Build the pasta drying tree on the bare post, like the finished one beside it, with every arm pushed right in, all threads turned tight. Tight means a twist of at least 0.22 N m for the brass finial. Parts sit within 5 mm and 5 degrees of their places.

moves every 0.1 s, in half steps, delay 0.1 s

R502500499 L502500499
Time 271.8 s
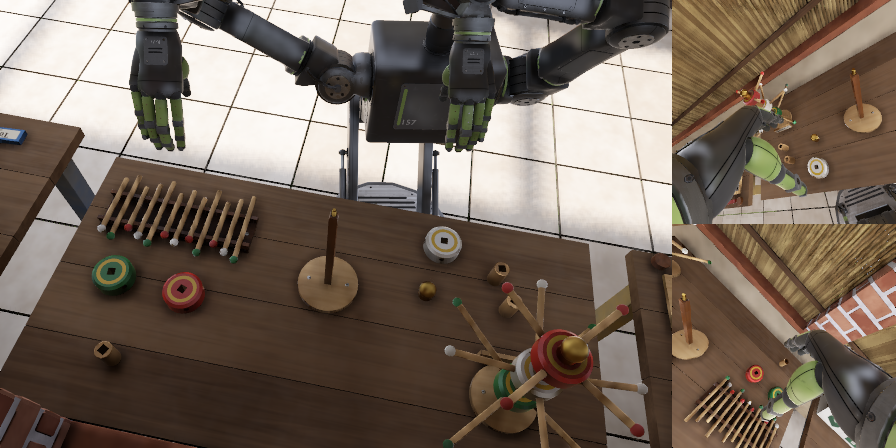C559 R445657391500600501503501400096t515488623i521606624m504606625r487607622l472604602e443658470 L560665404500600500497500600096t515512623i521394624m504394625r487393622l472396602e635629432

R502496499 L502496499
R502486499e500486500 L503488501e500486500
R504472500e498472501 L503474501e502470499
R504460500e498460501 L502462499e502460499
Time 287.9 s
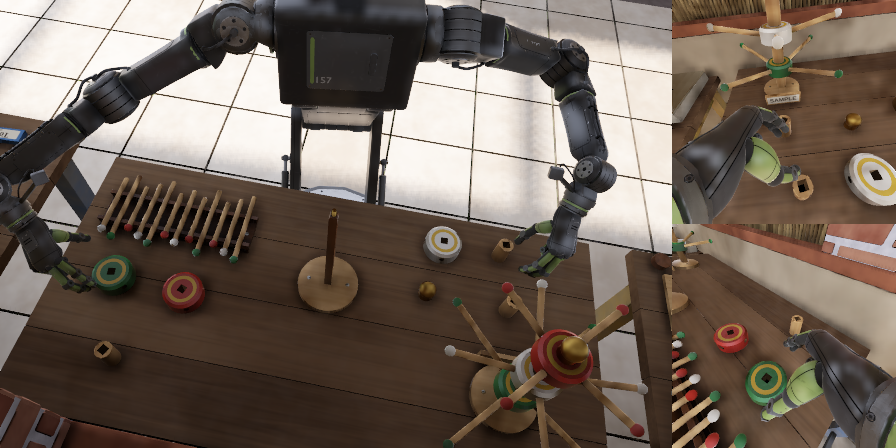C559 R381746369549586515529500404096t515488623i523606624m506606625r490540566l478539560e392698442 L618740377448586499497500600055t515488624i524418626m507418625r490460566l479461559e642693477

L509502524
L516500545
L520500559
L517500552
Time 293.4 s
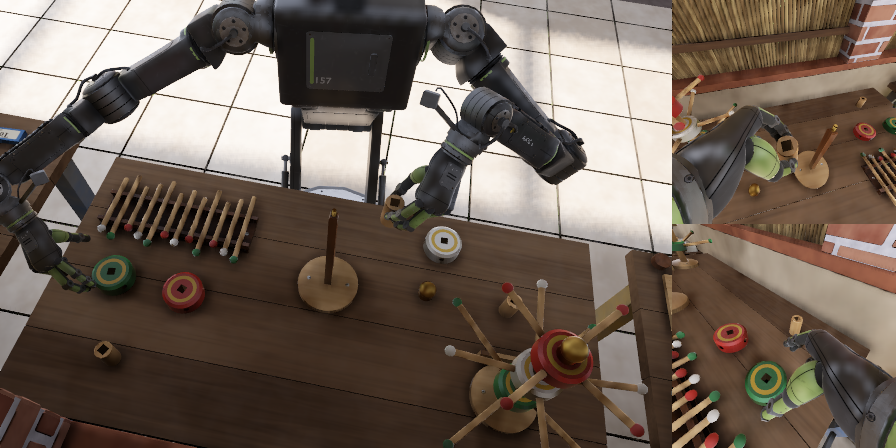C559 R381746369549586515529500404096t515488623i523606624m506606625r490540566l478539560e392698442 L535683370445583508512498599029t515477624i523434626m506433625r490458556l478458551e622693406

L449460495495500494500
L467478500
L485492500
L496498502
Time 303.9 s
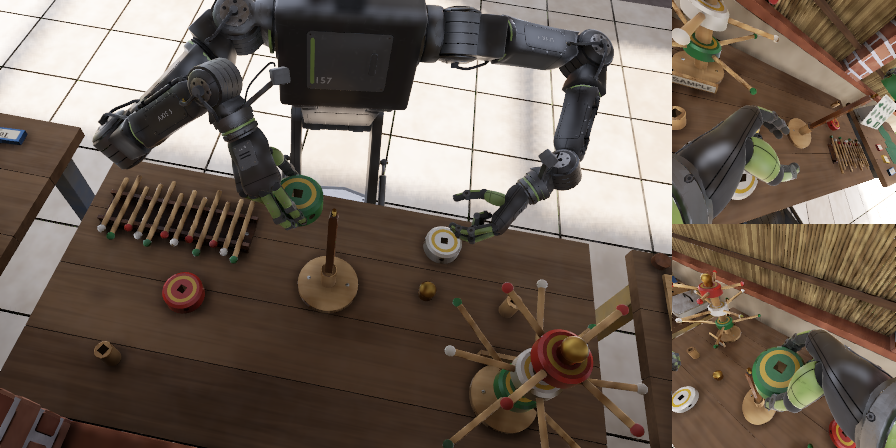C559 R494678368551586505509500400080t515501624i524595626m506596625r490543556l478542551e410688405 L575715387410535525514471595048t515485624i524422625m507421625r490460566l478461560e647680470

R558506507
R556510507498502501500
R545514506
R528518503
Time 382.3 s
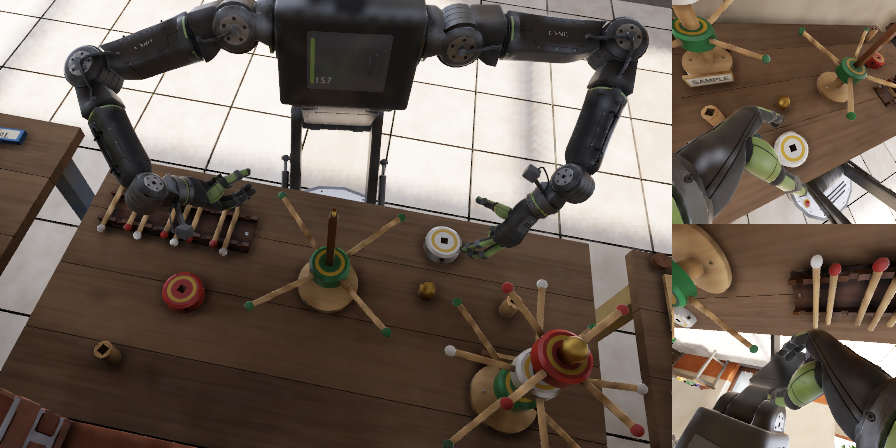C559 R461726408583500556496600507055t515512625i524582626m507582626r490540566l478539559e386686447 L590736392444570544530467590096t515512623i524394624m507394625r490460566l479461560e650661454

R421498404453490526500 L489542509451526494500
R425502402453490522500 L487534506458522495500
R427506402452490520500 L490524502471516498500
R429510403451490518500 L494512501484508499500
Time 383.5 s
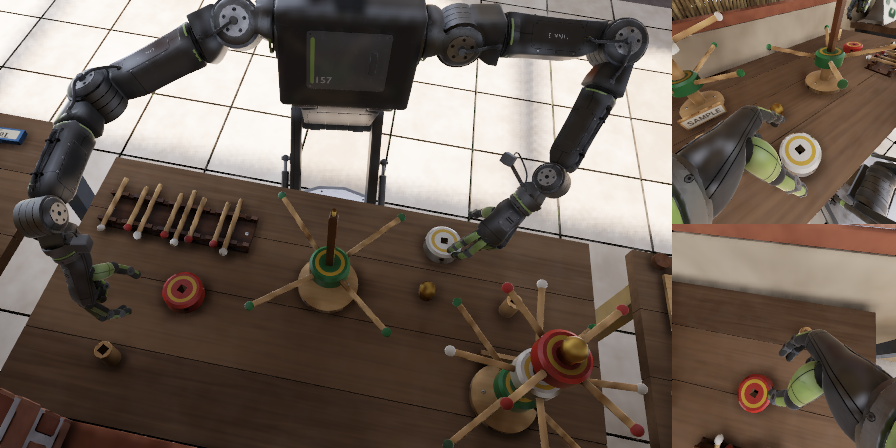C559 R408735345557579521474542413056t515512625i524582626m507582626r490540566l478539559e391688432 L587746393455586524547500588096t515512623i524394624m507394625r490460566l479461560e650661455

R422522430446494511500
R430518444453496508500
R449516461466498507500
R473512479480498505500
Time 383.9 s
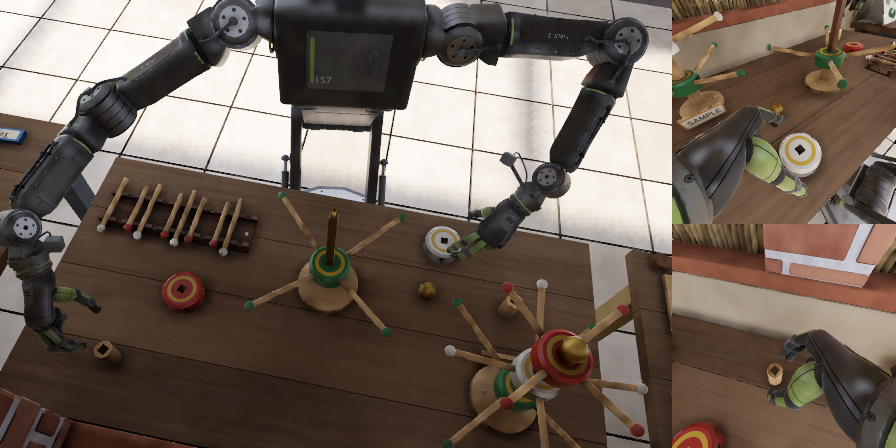C559 R391739330552585493476506403056t515512625i524582626m507582626r490540566l478539559e395693428 L587746393455586524547500588096t515512623i524394624m507394625r490460566l479461560e650661455

hold
R499502498
hold
hold
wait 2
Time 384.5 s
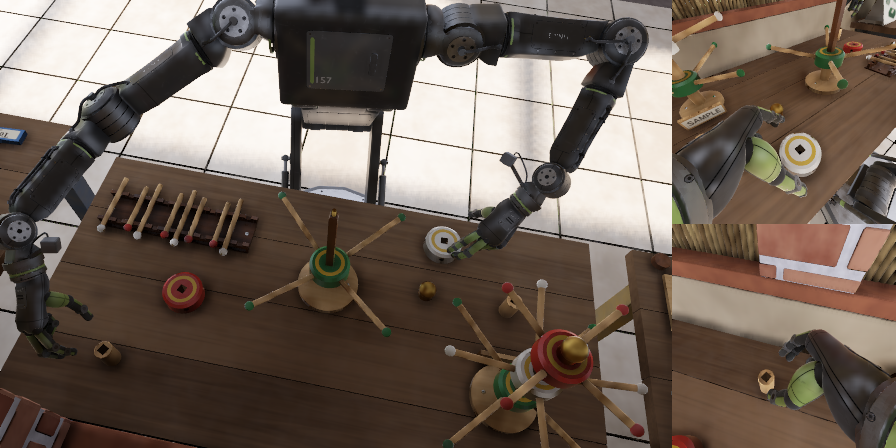C559 R389740328550586488477500403056t515512625i524582626m507582626r490540566l478539559e397694427 L587746393455586524547500588096t515512623i524394624m507394625r490460566l479461560e650661455

hold
hold
L499498503
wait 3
R504508500
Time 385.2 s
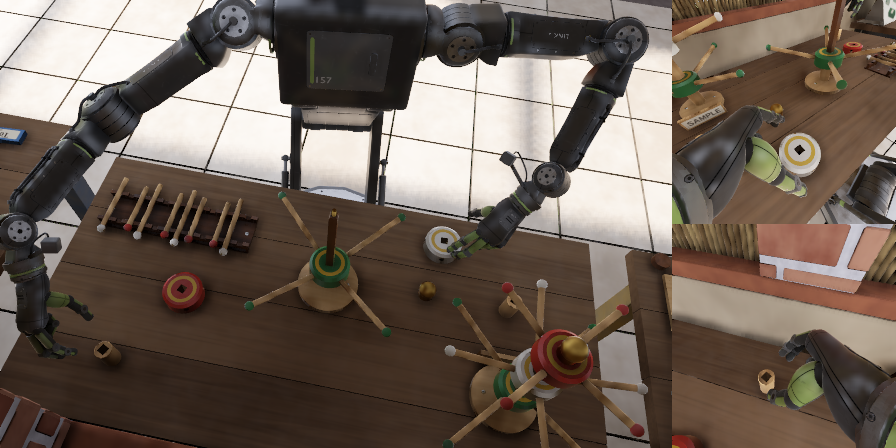C559 R389740328550586489477500403056t515512625i524582626m507582626r490540566l478539559e397695427 L587746393455586524547500588096t515512623i524394624m507394625r490460566l479461560e650661455

R508518499
R515538493
R520554491
R524560491
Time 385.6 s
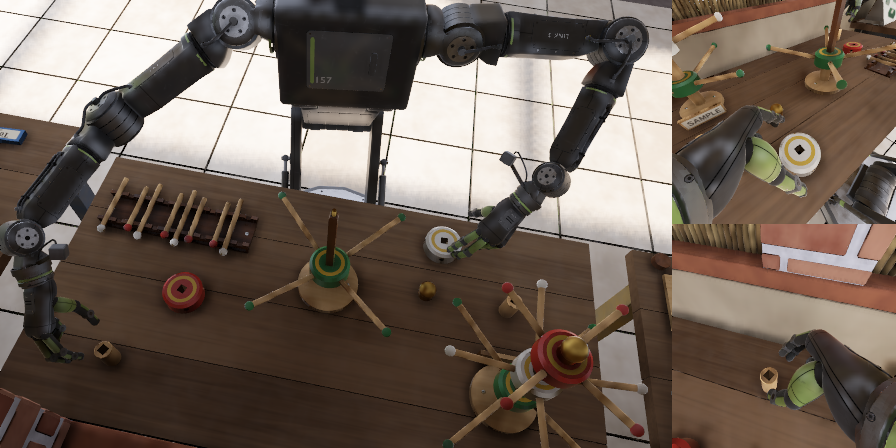C559 R391746327550586489477500403056t515512625i524582626m507582626r490540566l478539559e398696426 L587745393455586524547500588096t515512623i524394624m507394625r490460566l479461560e650661455

R521554493t500506500i500495500m500494500
R515542495
R510530498i500495500m500494500
R506518499t500504500i500494500m500494500
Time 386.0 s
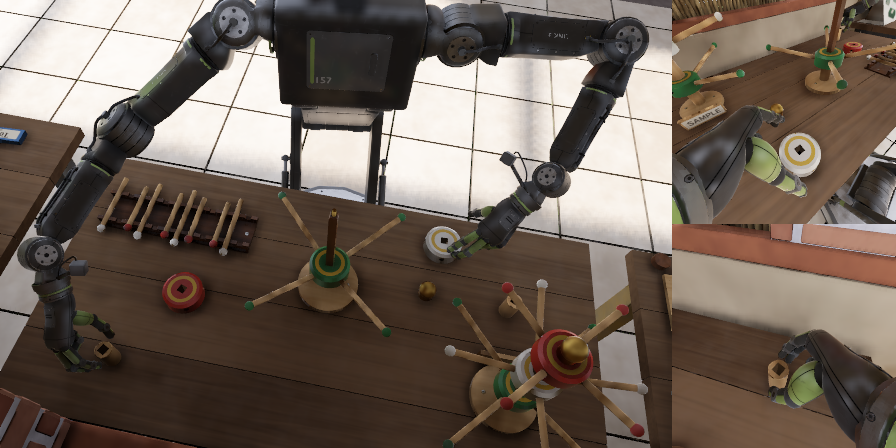C559 R396757325550586489477500403046t515516625i524578626m506577626r490540566l478539559e403701423 L587746393455586524547500588096t515512623i524394624m507394625r490460566l479461560e650661455

R502508499t500504500i500494500m500494500
Rt500504500i500494500m500494500
Rt500504500i500494500m500494500
Rt500505500i500494500m500494500
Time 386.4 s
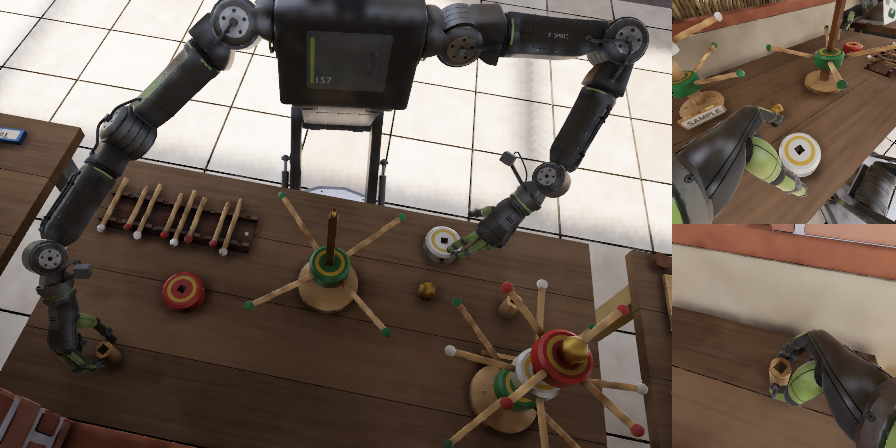C559 R396759325550586489477500403035t516521625i524571626m506570626r490540566l478539559e404702422 L587746393455586524547500588096t515512623i524394624m507394625r490460566l479461560e650661455

Rt499505500i500494500m500494500
Rt500504499i499497499m500497499
Rt501512497i499495498m500495497r500500498l501501498
Rt502520495i499492498m499492496r500500497
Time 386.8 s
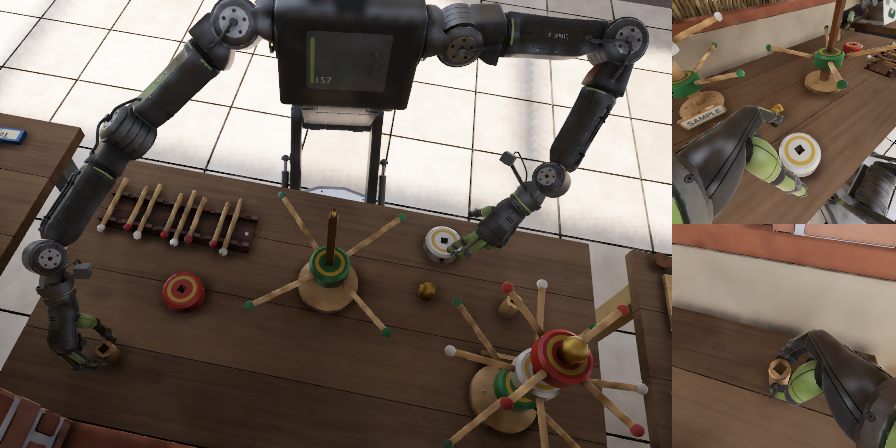C559 R396759325550586489477500403031t515521625i524567626m507567626r490540566l478539559e404702422 L587746393455586524547500588096t515512623i524394624m507394625r490460566l479461560e650661455

Rt502522494i499491497m499490496l501500497
R501492502i499489497r500500497l500500498
R501482502m500489496r500500497l500500498
R506464504r500500497l501500498e477484517
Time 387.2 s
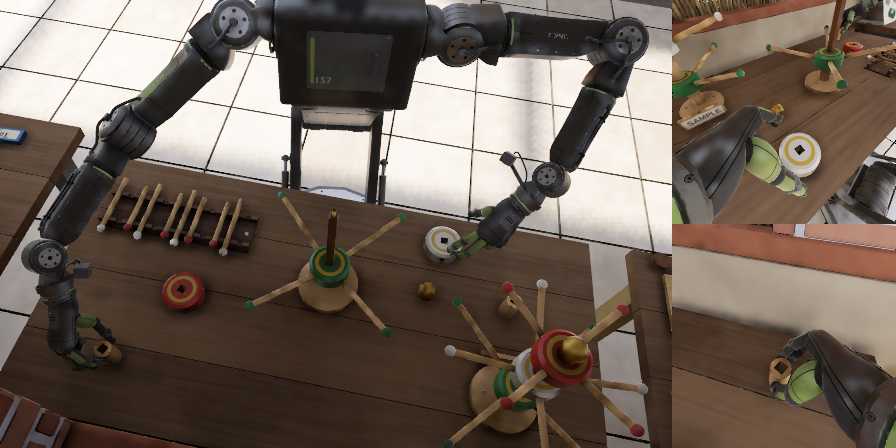C559 R396757325550586489477500403029t516523624i524567625m506567625r490540562l479539556e404702422 L587746393455586524547500588096t515512623i524394624m507394625r490460566l479461560e650661455

R513444505500498500500r500500497l501501498
R535426508502492499500
R557418514505486498500r500501497l500500498
R578418522505484498500
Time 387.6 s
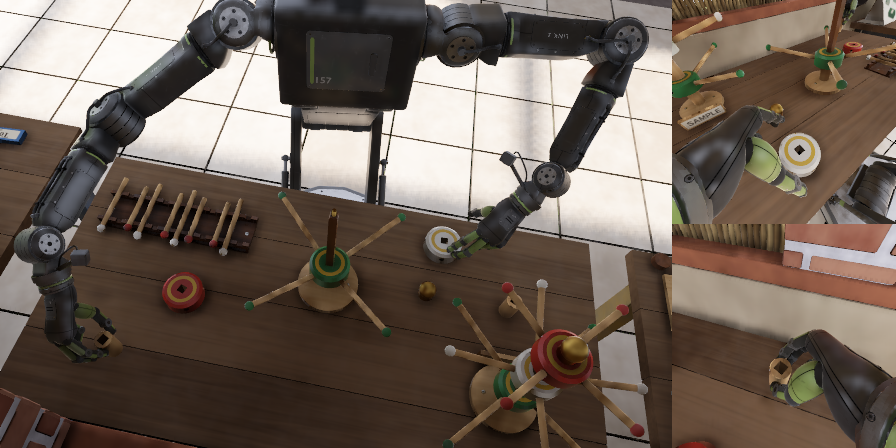C559 R402744326551586491481501402029t516523624i525567625m506567625r490540559l479540554e398698426 L587745393455586524547500588096t515512623i524394624m507394625r490460566l479461560e650661455

R590418529505484498500l500500498
R594424537504484498500
R594424538504484498500r499501499l500501499
R594428543502486499500
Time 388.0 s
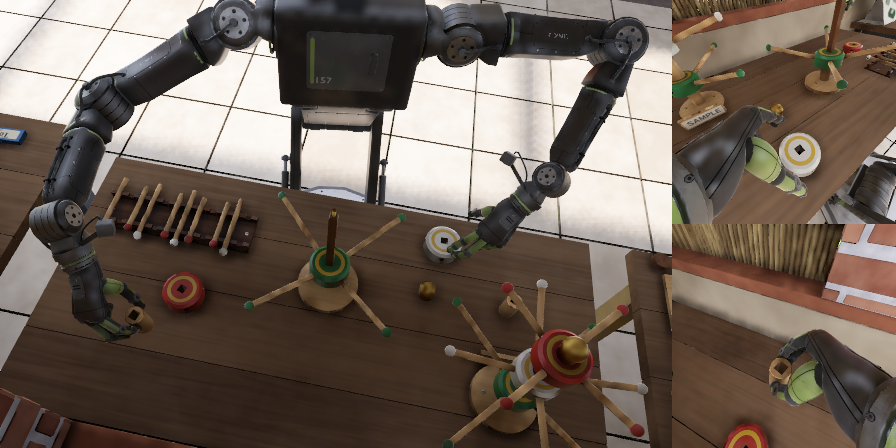C559 R421727333552585500493505400029t516523624i525567625m506567625r491541557l479540552e393692431 L587746393455586524547500588096t515512623i524394624m507394625r490460566l479461560e650661455

R595428545499488498500e485474511
R596430546499488498500r500502499l500501499e489476505
R596432546499488498500
R596432546499490498500
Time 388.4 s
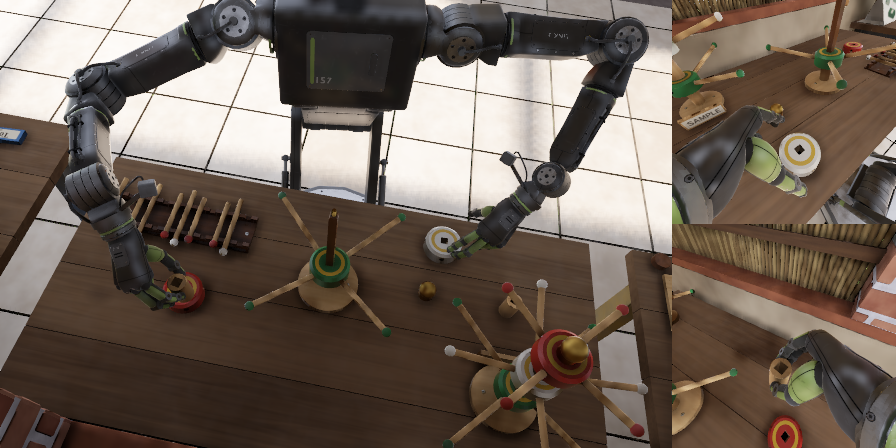C559 R442711342552585505502505400029t516523624i525567625m506567625r490543556l478541551e390687434 L587746393455586524547500588096t515512623i524394624m507394625r490460566l479461560e650661455

R597432548499490498500
R597432548497490499500
R595434549497492499500
R597432548497492499500
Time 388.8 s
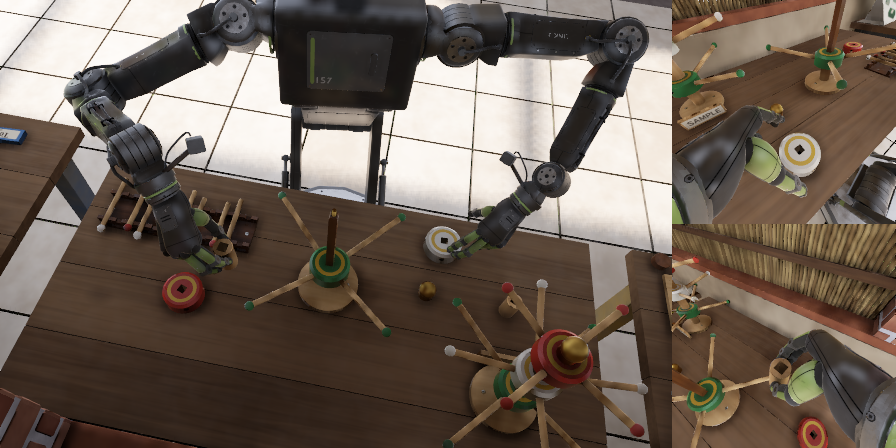C559 R464696352552585507508503400029t516523624i525567625m506567625r490543556l478542551e391685429 L587746393455586524547500588096t515512623i524394624m507394625r490460566l479461560e650661455

R594432547498492501500
R592434544498492501500 L500502500
R589438541497492499500
R577452535497492499500
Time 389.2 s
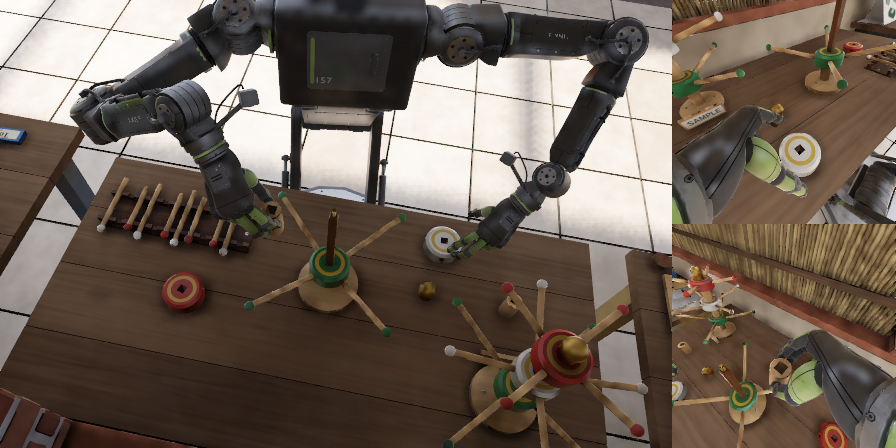C559 R485681362551586508514501401029t516523624i525567625m506567625r490543556l478542551e399683415 L587746393455586524547500588096t515512623i524394624m507394625r490460566l479461560e650661455

R563466526
R540482515500498500500
R519494507
R505498502
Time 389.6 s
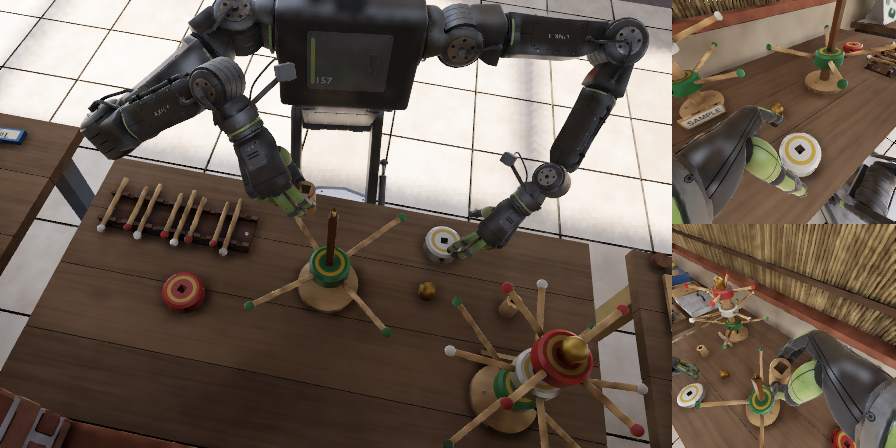C559 R497675367551586509517500401029t516523624i525567625m506567625r490543556l478542551e408679404 L587746393455586524547500588096t515512623i524394624m507394625r490460566l479461560e650661455

hold
hold
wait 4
R496502502
hold
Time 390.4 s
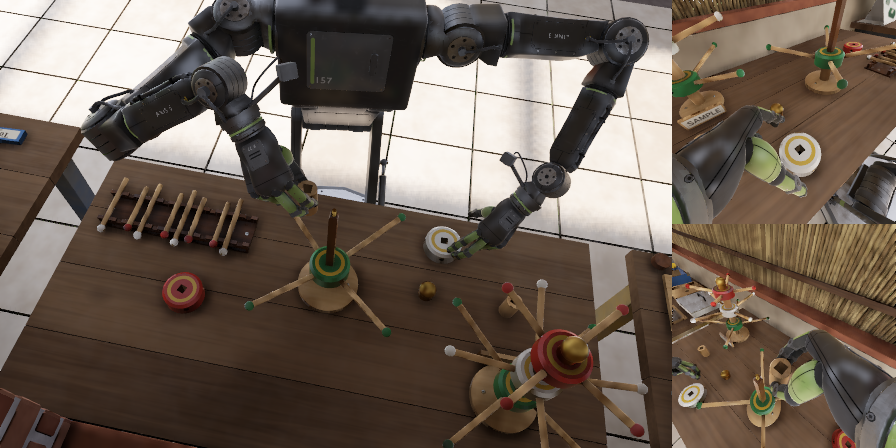C559 R497674367551586509517500401029t516523624i525567625m506567625r490543556l478542551e409679403 L587746393455586524547500588096t515512623i524394624m507394625r490460566l479461560e650661455

hold
hold
R508500503498500501500
R520500504
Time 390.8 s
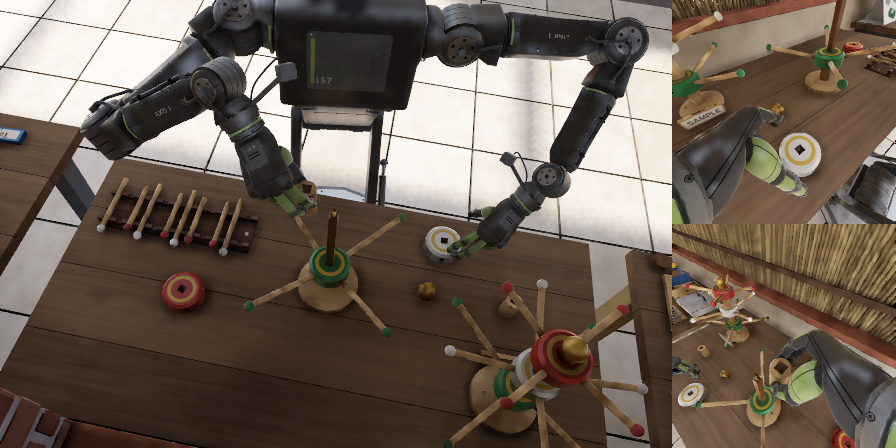C559 R497675367551586509517500401029t516523624i525567625m506567625r490543556l478542551e408679403 L587746393455586524547500588096t515512623i524394624m507394625r490460566l479461560e650661455

R538502507499498503500
R550504508500498504500
R545508508
R531516506498500501500
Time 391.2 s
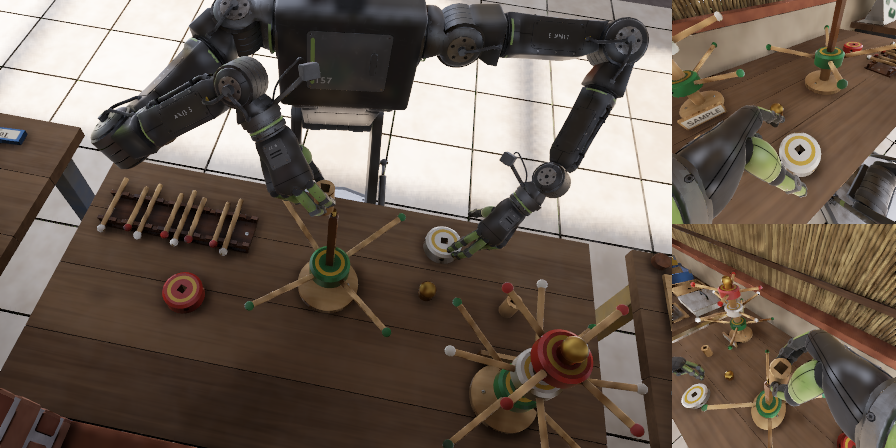C559 R506675368549587509518500402029t516523624i525567625m506567625r490543556l478542551e415678398 L587746393455586524547500588096t515512623i524394624m507394625r490460566l479461560e650661455

R515526504
R503532503
R499534503
R498536501
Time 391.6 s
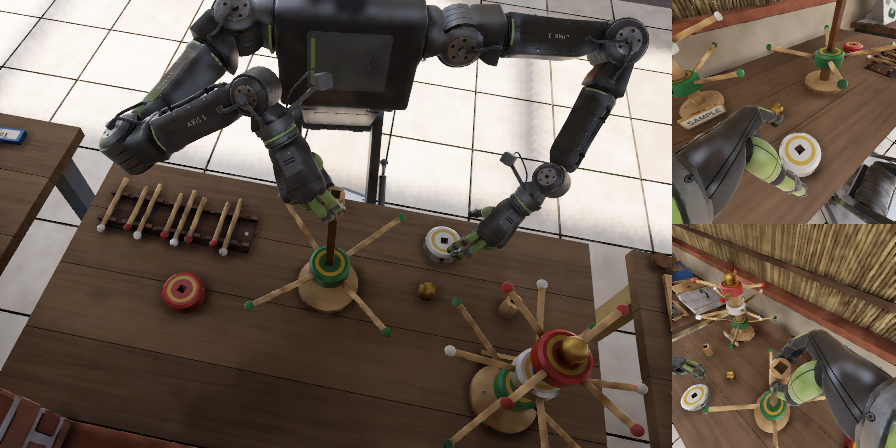C559 R509681368549587508518499402029t516523624i525567625m506567625r490543556l478542551e417681397 L587746393455586524547500588096t515512623i524394624m507394625r490460566l479461560e650661455

R498544501
R498556501
R498572501
R498584501e482540532
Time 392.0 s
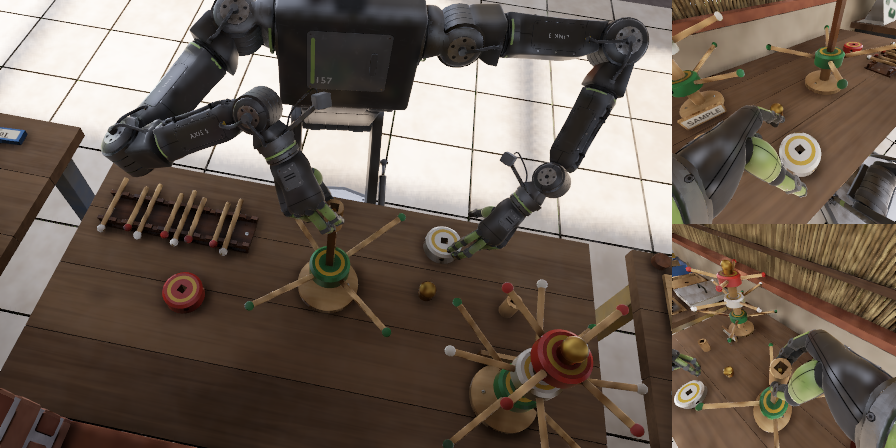C559 R509692368548587508518499402029t516523624i525567625m506567625r490543556l478542551e415687400 L587746393455586524547500588096t515512623i524394624m507394625r490460566l479461560e650661455

R498592501
R497594499
R497596499
R497592499
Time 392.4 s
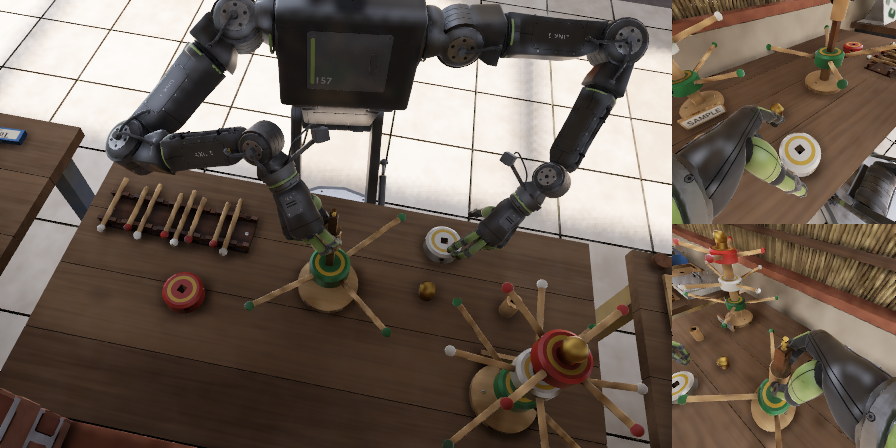C559 R509713369548587508518499402029t516523624i525567625m506567625r490543556l478542551e412697408 L587746393455586524547500588096t515512623i524394624m507394625r490460566l479461560e650661455

R497580499
R497562499
R497540499t501521494i497489497m500491497
R498520501
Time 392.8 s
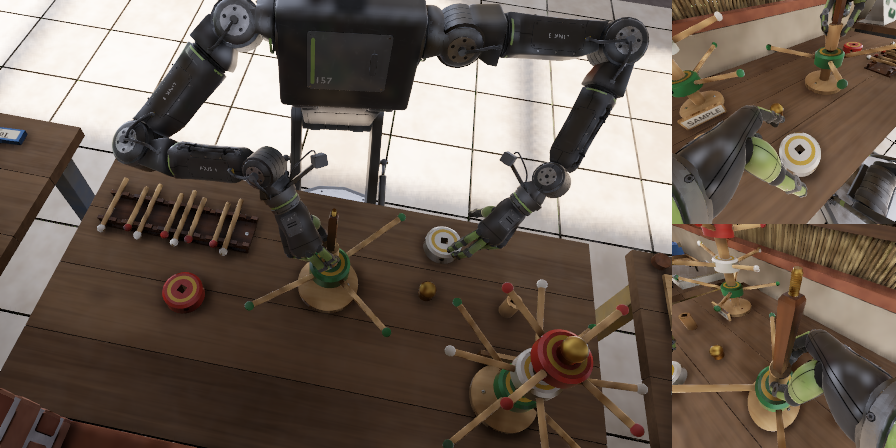C559 R509729369548587508518499402029t516523624i525567625m506566625r490543556l478542551e411705415 L587746393455586524547500588096t515512623i524394624m507394625r490460566l479461560e650661455

R497508499
hold
hold
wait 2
R497504499t500511498i499495499m500495499 L496506500
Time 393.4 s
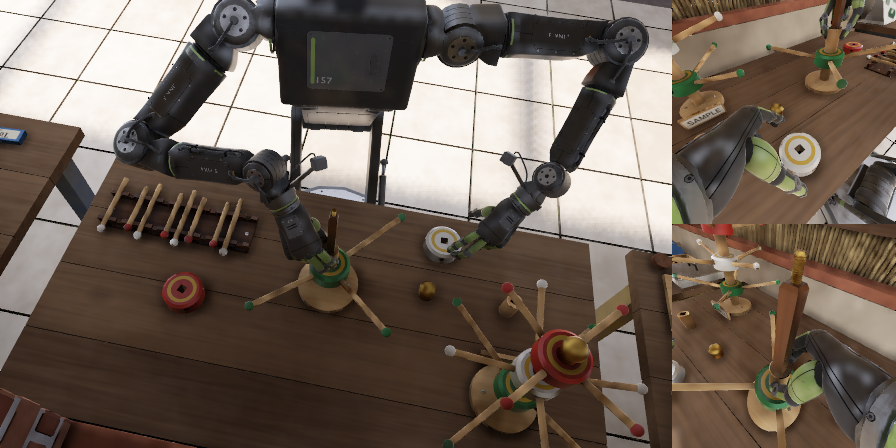C559 R509730369549587508518499402029t516523624i524567625m507566625r490543556l478542551e411706416 L587746393455586524547500588096t515512623i524394624m507394625r490460566l479461560e650661455

Rt499500500i500499500m500499500 L489516501
Rt500498500i500502500m500502500 L480534500
Rt500496500i500504500m500504500 L474548501
R498502501t500492500i500511500m500513500r500499502l500499501 L476552504
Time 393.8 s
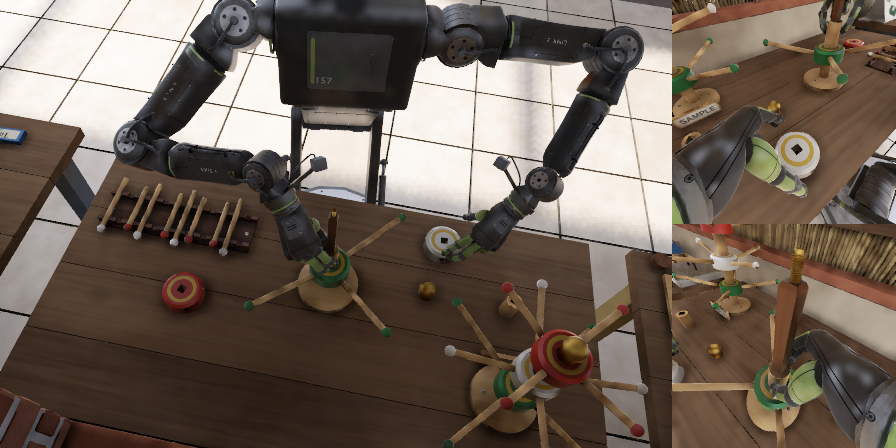C559 R509730368548587508518499402033t516520624i524568625m507567625r490543556l478542551e411706416 L584751393454586524547500588096t515512623i524394624m507394625r490460566l479461560e650665454

R498498501t499492500m500511500r500496504l501498505 L481548506
Rt499497500m500507500r500499505l500499504 L485538507
R498498501t499501500r500499503l501498504 L491524504t500490501i500505501m500505500
R491492500r500501504l500499504 L496512502
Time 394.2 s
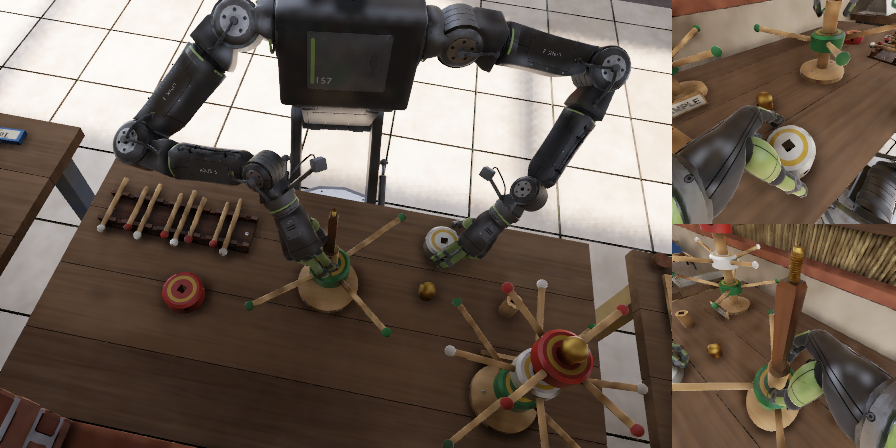C559 R509730368548587508518499402050t515513624i524578626m507579626r490541560l478540555e411706416 L580760394454586524547500588096t515512623i524395624m507394625r490460566l479461560e649676453

R481486498l501499504 Lt500492501i500506501m500505500
R465476496499496503500r500501503 Lt500494500i500505500m500505500
R449468495498490505500t500506500i500494500m499494500r500499503l500500502 Lt500499500i500504500m500505500
R436470499497480508500t500512500i500488500m499487500l500500501 Li500499500m500505500
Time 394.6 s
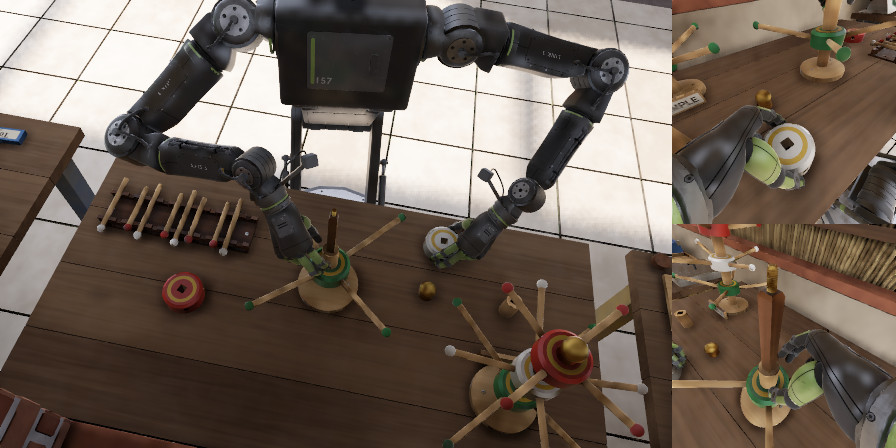C559 R503726368547588509520499402048t515515624i524579626m507578626r490542564l479539559e408703417 L580761394454586524547500588085t515502624i523402625m507401625r490460566l479461560e649677453

R428478506495468513500t500512500i500488500m500487500 Lm500505500
R423492520492456517500t500511500i500488500m500489500 Lt501479501i500509501m500507500r500500499l500500499
R425508534489450520500t500503500i500494500 Lt502460497i499520501m500516499r500500497l500500497
R429526548488448521500t500504500i500496500 L498498501t503447491i499526501m499524498
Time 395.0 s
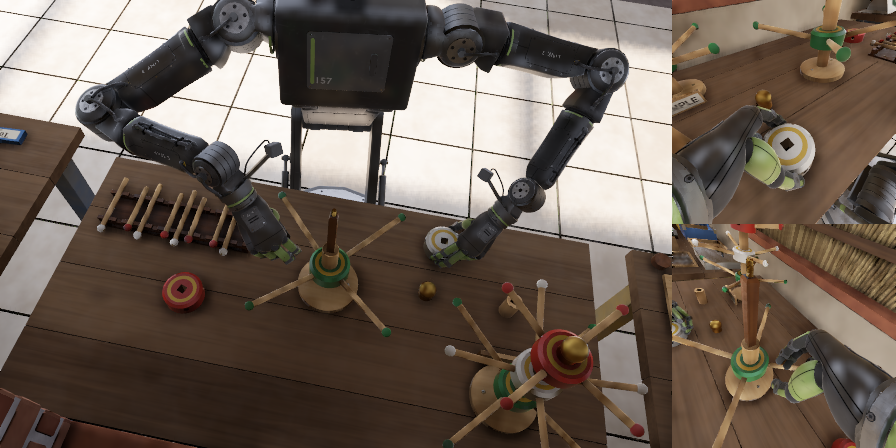C559 R487723371534593515545498411020t515529625i524564626m506564626r490540566l479539560e396691424 L580761394454586524547500588082t515501624i524403626m506403625r490460566l479461559e649677453

R434542558488446521500t500502499i500497499m500498499 L498492501i498525501r500500497l501499497
R438556568487444519500t501512497i499493498m500494498r500500498l500501498 L500474500t503449490i498526500m499526497r500500497l501499498
R441564573487444519500t500504499i499498499m500498499r499500500l501500500 L498454495l501499498
R444570576484444518500t501509497i499496499m500496498r500500498l500500498 L487432482503500501500i499527500r500500497l500500498
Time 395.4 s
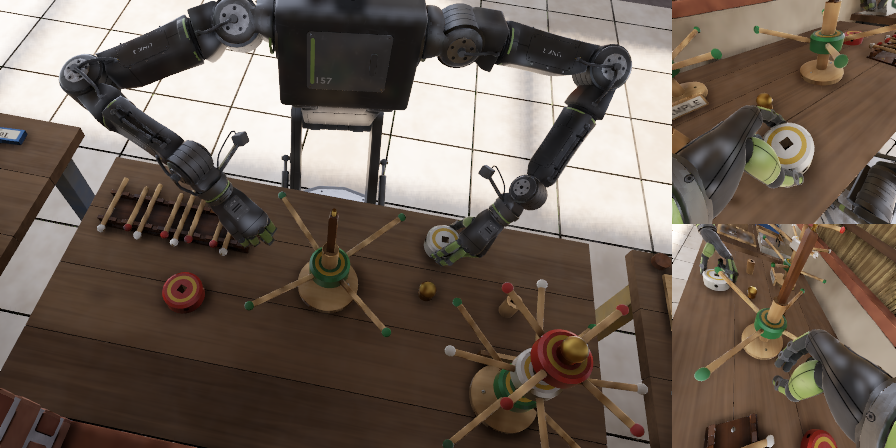C559 R472733384513598516577500437008t516535623i523558624m506559624r490540565l478539559e388683436 L580757394455586524547500588080t515498625i523403625m506403625r490460562l479460555e649675453

R446574575482444515500t499496502i501504501m500503501r500500501l500500501 L474418468
R450570564483450512500l500500501 L462410456503502503500m500526497r500499497l500500498
R458558552485456511500t499494502 L454408446506502504500
R470540536490470507500r500500501 L446406443r500499498l500499498
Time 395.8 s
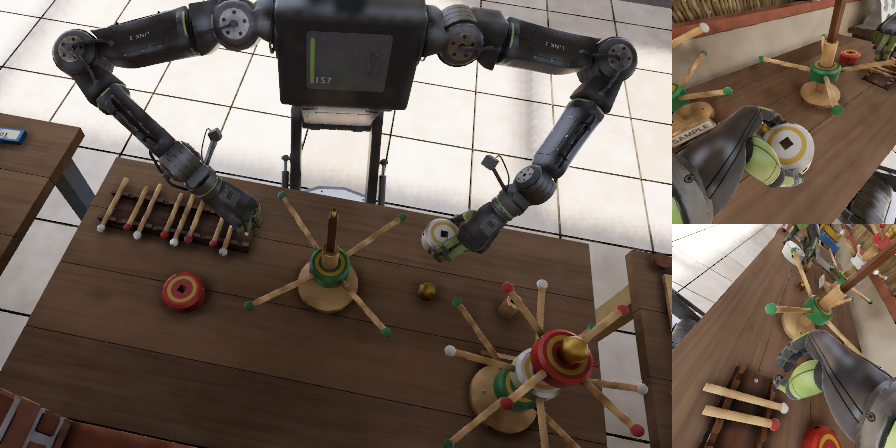C559 R460748399498600505595504470012t515533624i524561625m506561625r490540565l478539559e384677448 L573739387454584527548499587080t515498625i524403625m506403625r490459559l479460553e649671452

R483522521495484504500 L439406444e484548450
R494508507498492501500 L435410448i498527500r500499498e480544437
L430410448
R500502500500500500500 L427410452497500499500
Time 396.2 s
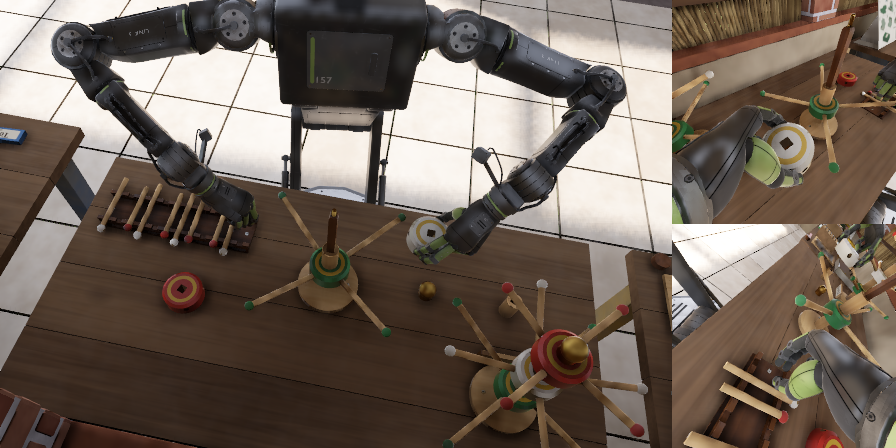C559 R457752403495600501598505482014t515532624i524561625m506561625r490540566l479539560e383675450 L560719376453584528549498587080t515498625i524403625m506403625r490458557l478459552e646681441

L426408454
L425410457497498497500
R500500500 L425410457495498498500
L428410458496500500500
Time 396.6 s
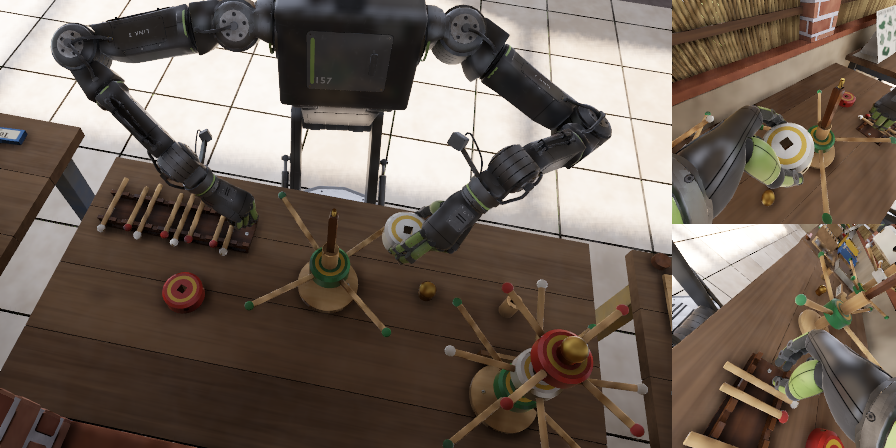C559 R457752403495600501598505482014t515532624i524561625m506561625r490540566l479539560e383675450 L544699366455585526548499587080t515498625i524403625m506403625r490458556l478459552e636687420

L433416464
L444434477
L453454488497500499500
L471476498
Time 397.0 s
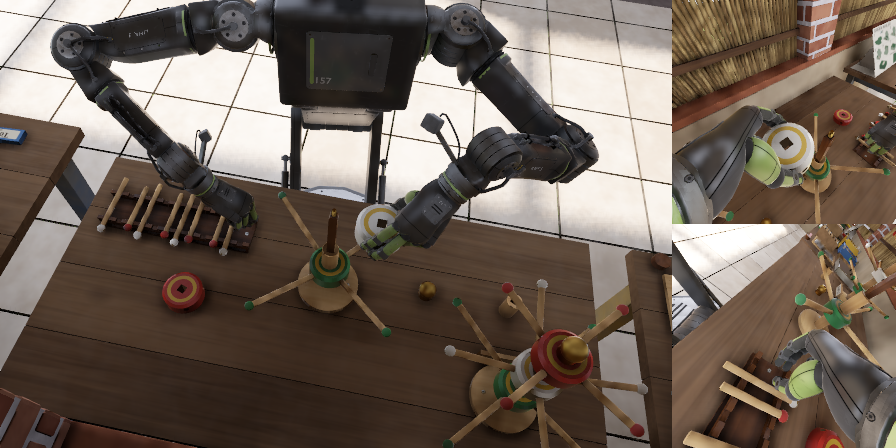C559 R457752403495600501598505482014t515532624i524561625m506561625r490540566l479539560e383675450 L530683359455586525549500587080t515498625i524403625m506403625r490458556l478459551e622683401

L486492504
L497498503
hold
hold
hold
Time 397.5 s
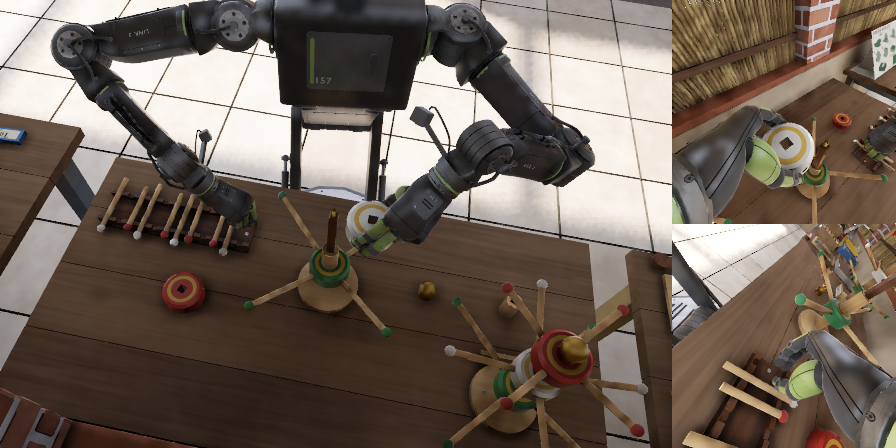C559 R457752403495600501598505482014t515532624i524561625m506561625r490540566l479539560e383675450 L527681359455586525549500587080t515498625i524403625m506403625r490458556l478459552e618681398

L501500502
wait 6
R503500501 L494498505
L483496512
R501500502 L468492521501500497500
L456490529
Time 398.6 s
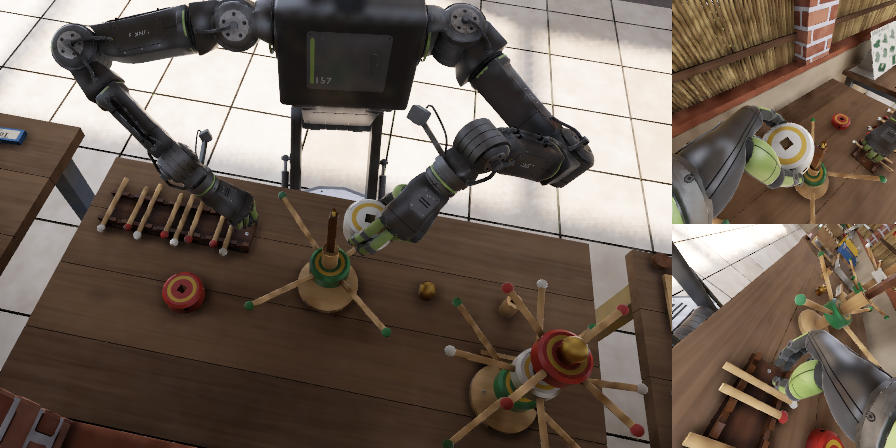C559 R457752403495600501598505482014t515532624i524561625m506561625r490540566l479539560e383676450 L525680360455586525549500587080t515498625i524403625m506403625r490458556l478459552e617681397

L450488534499500498500
L450490534498500496500
L460498527
L473508519
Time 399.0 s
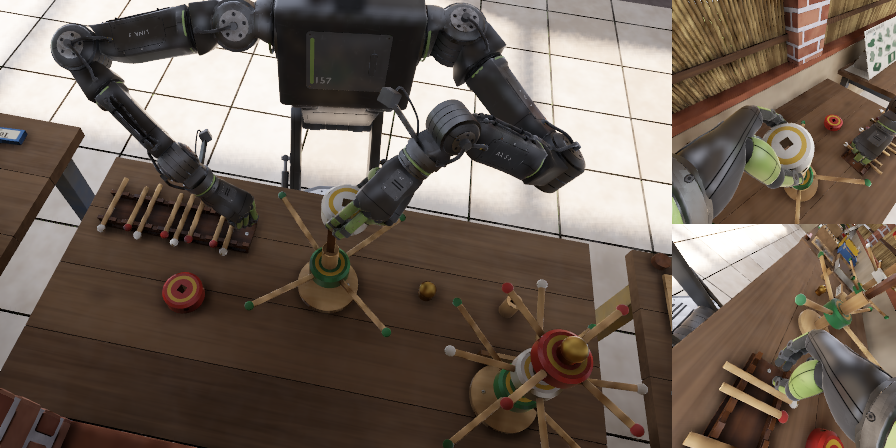C559 R457752403495600501598505482014t515532624i524561625m506561625r490540566l479539560e383676450 L514678367457587525549499587080t515498625i524403625m506403625r490458556l478459551e610678392

L486520513
L496528506
L501532502
L503532501e511514510
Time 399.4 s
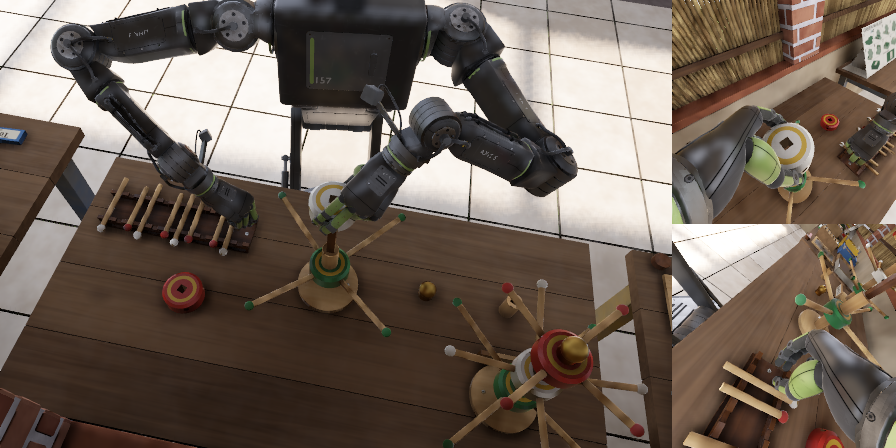C559 R457752403495600501598505482014t515532624i524561625m506561625r490540566l479539560e383676450 L510682370458587525549499587080t515498625i524403625m506403625r490458556l478459551e608680391

L503540501
L501548502
L501564502
L501574502
